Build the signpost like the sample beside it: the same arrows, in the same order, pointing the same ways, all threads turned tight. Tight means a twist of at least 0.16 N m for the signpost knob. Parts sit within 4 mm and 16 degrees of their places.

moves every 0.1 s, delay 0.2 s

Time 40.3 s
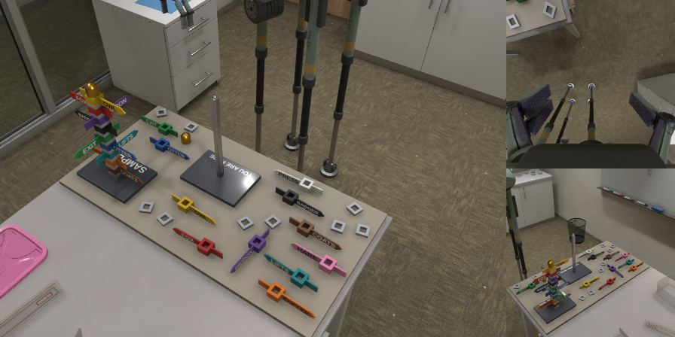C546 R436701623500600500434500575120e458662708

hold
R500497500
R500491500e500491500
R500484500e500483500
R500483500e500481500
R500488500e500487500
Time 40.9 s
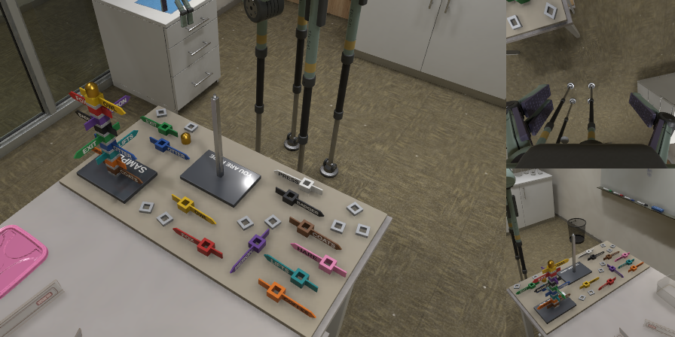C546 R436700623500600500434500575120e458661708

R500495500
hold
hold
hold
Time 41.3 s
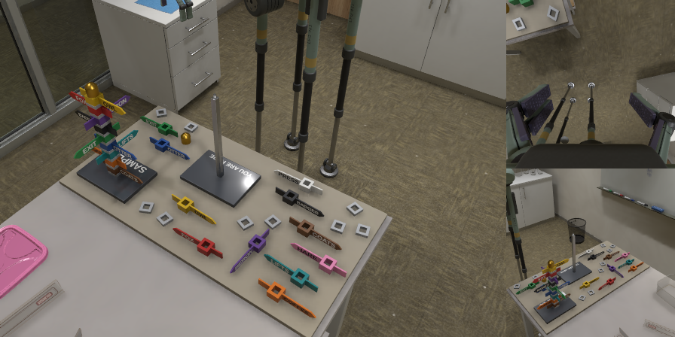C546 R436695623500600500434500575120e458655708

R520492484497499489460
R539484469494501478460e483497482
R548477461495513472460e477499477
R545474461498527471460e480500479
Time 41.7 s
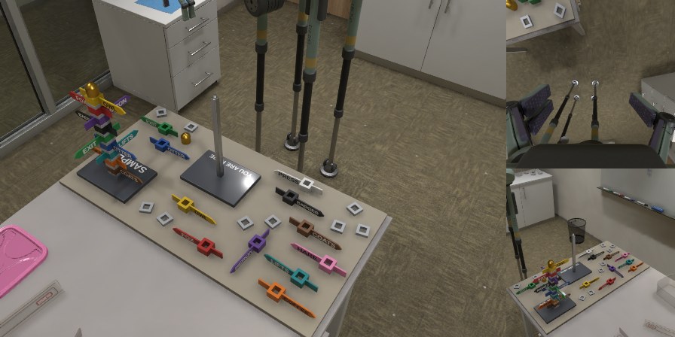C546 R442693619510599497434509574119e457656707

R544467455500535469460e479504478
R543460448500537467460e477510477
R540452441500536464460e473517474
R536444437500535460464e479510476
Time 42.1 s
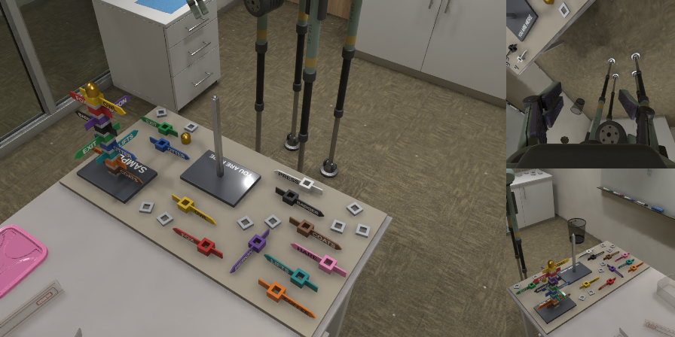C546 R457683605540590485466530589093e448655698

R528437437499533458500e488501481
R519432438499531458500e495494486
R509428441500530456500e495495486
R499428445501527455500e489505484
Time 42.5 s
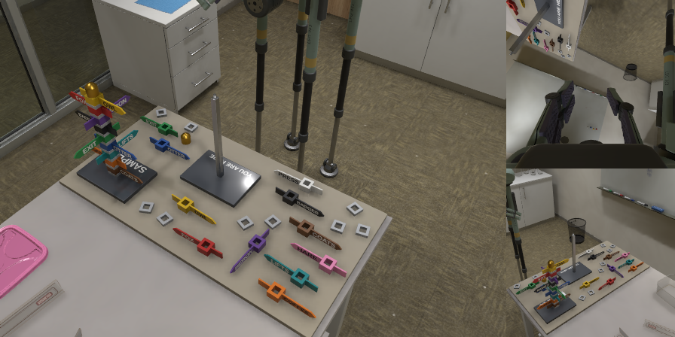C546 R473658577569556455535529589051e440657689

R489426449502525452500e487509483
R481428454502522451500e491505484
R472430458502520451500e493502485
R462431460501519450500e492502483
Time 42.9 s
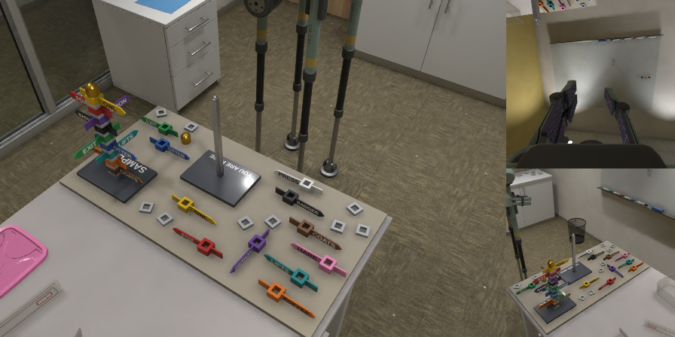C546 R471629555570513430571491570048e437657681

R448435461498519450500e490506480
R436444463496520451500e489508477
R425458465496523453500e488511474
R417473467499526454500
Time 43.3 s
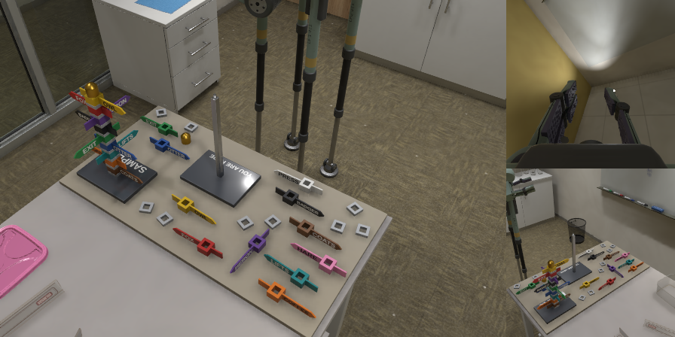C546 R454601539544471415564443552048e434657674

R414496469503527455500
R415516472508527455500
R423539476513527456500e502487480
R439551483515524460500e498496474
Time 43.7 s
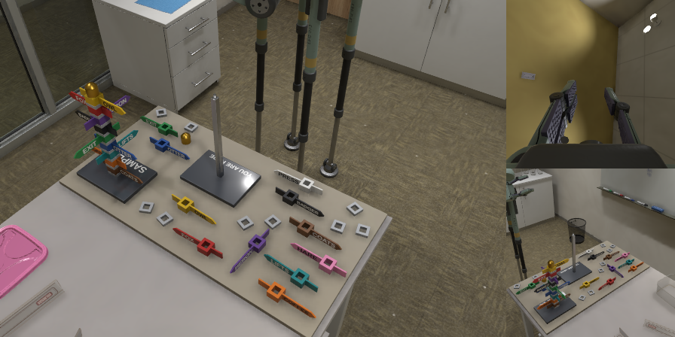C546 R421593526489461409531411534048e430659663

R464540490512515474500e496504479
R485520495506506488500
R497503500
hold
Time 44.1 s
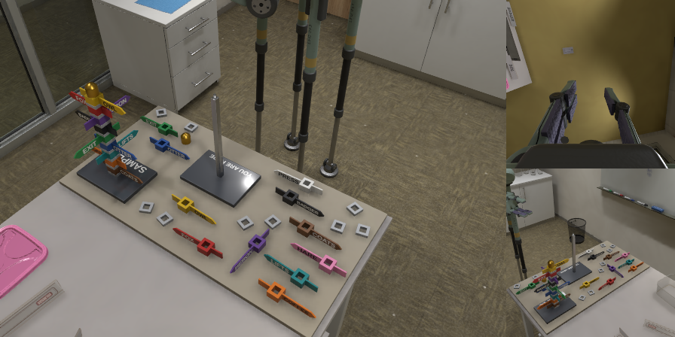C546 R401608520454488412495401516048e429658654

R498506500502502497500e500499498
R489536498512508484500e498502489
R484569498522514470500e497505475
R494591503531515463500e500500471
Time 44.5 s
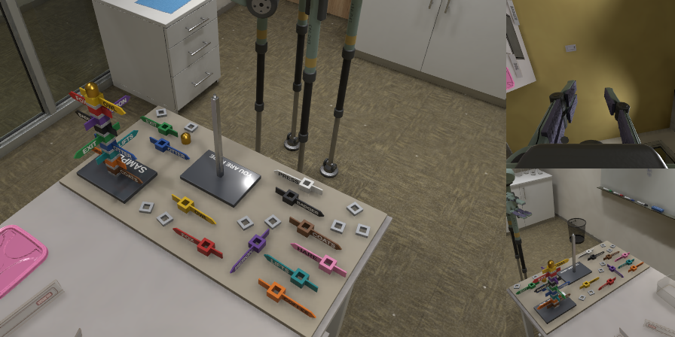C546 R400610520452491413492401515048e429658653

R512595509535512463500e504493472
R535586515537506465500e503497466
R554577516537500466500e502504461
R571560509533492468500e504505458
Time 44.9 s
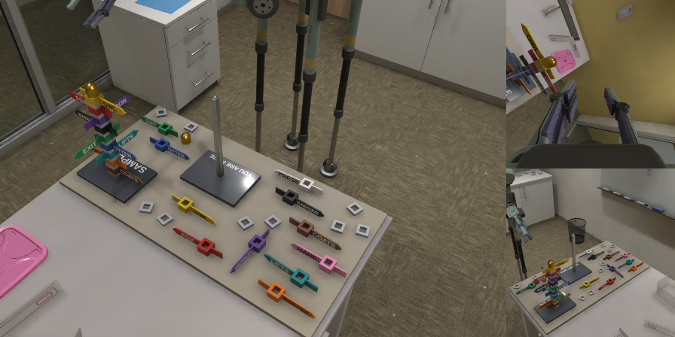C546 R400646522448553433444420481048e428658644

R582543502527486468500e507501459
R590524493519481469500e509502458
R592510486512479469500e509510456
R583500485507480473500e509515458
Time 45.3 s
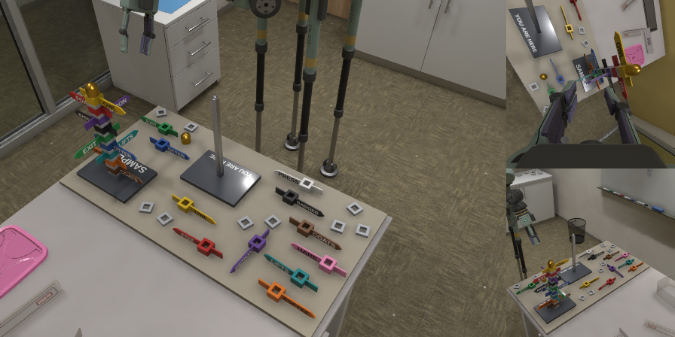C546 R429669525489591460423467446048e429660629

R571495489505482476500e510512462
R543495494503489485500
hold
R502499499
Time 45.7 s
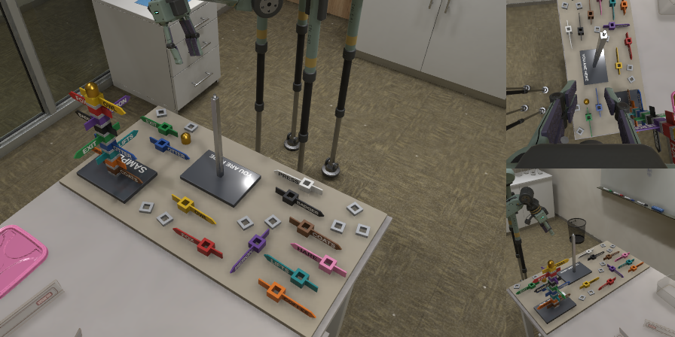C546 R461669519531591471434499425048e433664612

hold
hold
B500503498
B501508495
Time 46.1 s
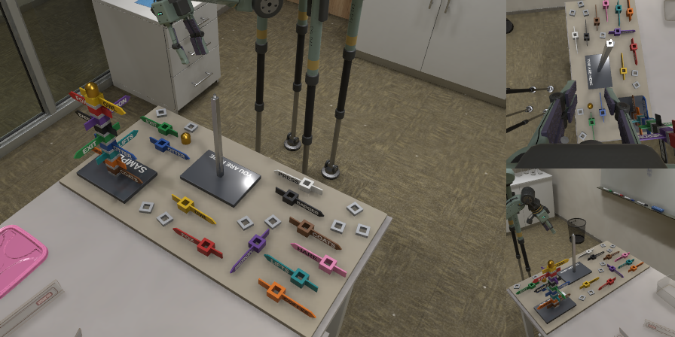C546 R462669519533590472435501424048e434665610

B502514492
B503520488
B503525485
B504530482
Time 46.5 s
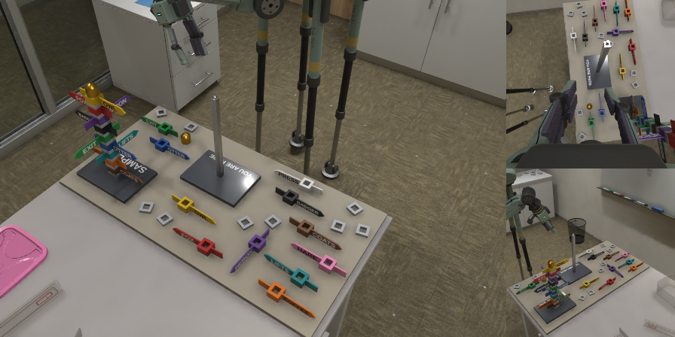C546 R462668517533590471433500425048e434665609

B504534480
B505538477
B505542475
B506544473
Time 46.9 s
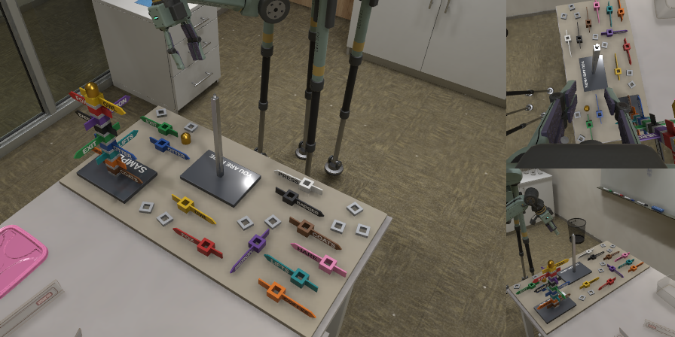C546 R460669512531590470430500429048e437665605

B506544473
B506544473
B506543474
B506543474
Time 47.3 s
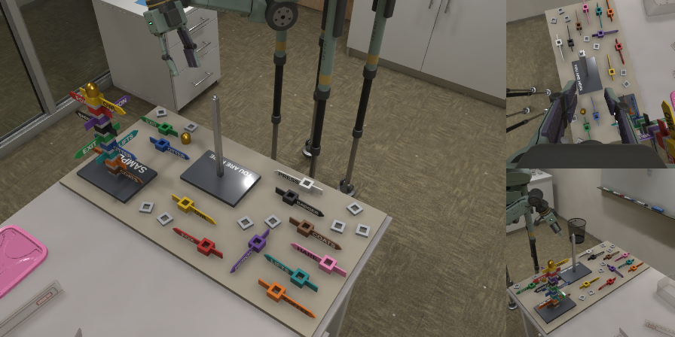C546 R458669505529590468425500434048e442665600

B506541476
B505538477
B505534479
B504530481
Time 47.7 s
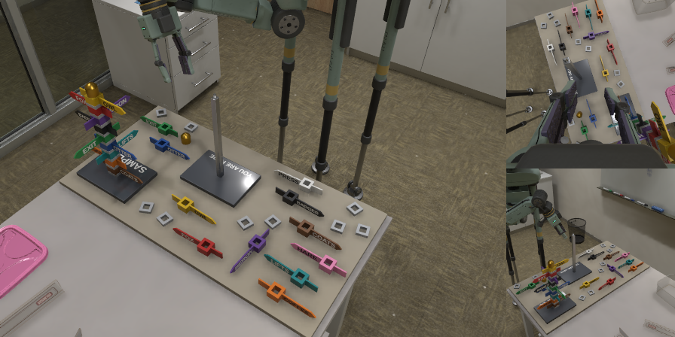C546 R455669498527590466420500440048e446665593

B503526484
B502520488
B502515491
B501509494
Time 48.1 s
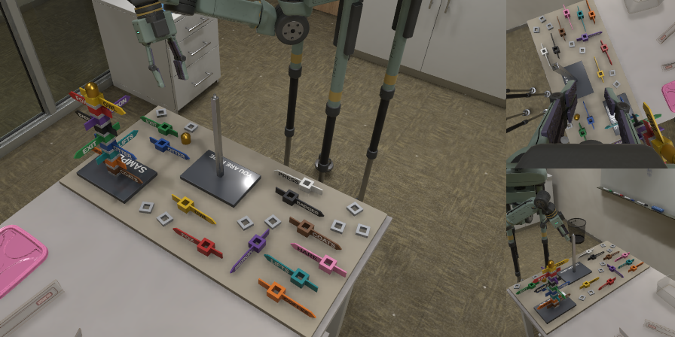C546 R451669492525590464417501444048e448665589

hold
hold
hold
hold
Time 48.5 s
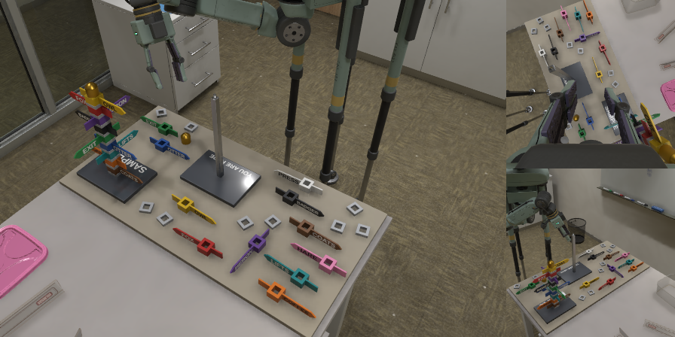C546 R451669491524590464416501446048e449665587

hold
hold
hold
R497511495500502500500
R494524490500506500500
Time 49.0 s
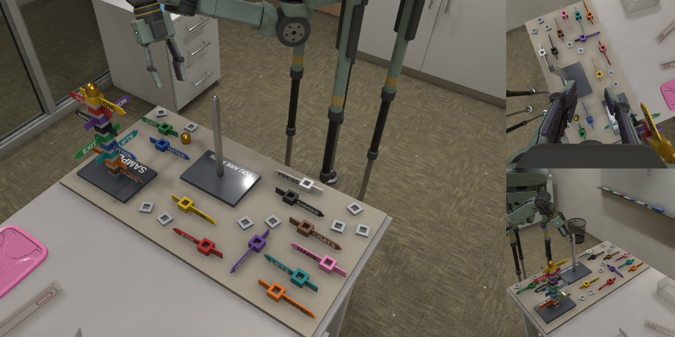C546 R451668492524590464416500446048e449665587

R490537484500516500500
R488542482500527500500e495513513
R488542482500537500500
R488539483500543501500
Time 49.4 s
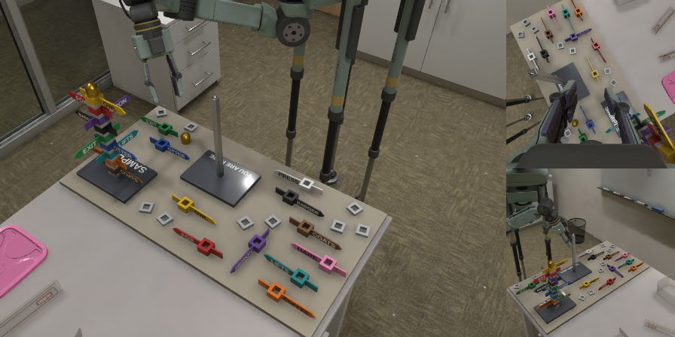C546 R448679487518590461409501459048e447669588

R489537484499544501500
R489537485499545500500e502493498
R489536486499545500500e504490489
R489537485500546500500e506490478
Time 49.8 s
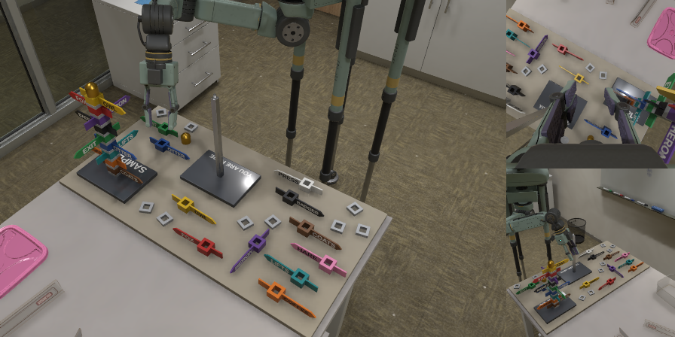C546 R443696480493590457401500517048e446671591

R489537485500546500500e507494468
R489536485500545500500e509497462
R490536485500546501500e512501455
R489536485500545501500e514508451
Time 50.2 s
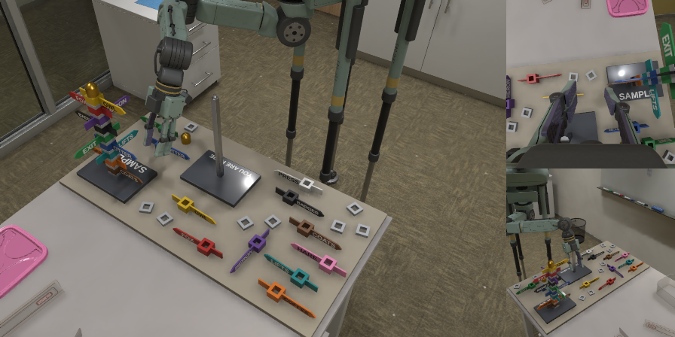C546 R438711474469590470431500573048e448668583

R489539484500544500500e517515447
R488541483500541500500
R489541483500532501500
R490538484500522501500
